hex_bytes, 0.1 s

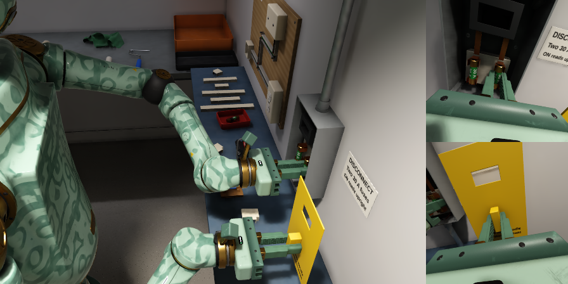R 164 561 401, 99 -1 10, 10 1 -99, 15. L 215 512 567, 99 1 12, 12 0 -99, 13. Base. Camera 700, 1 61 79, 100 -1 0

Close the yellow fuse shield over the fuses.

800800800800800800FFF800803804800800800FED800800800
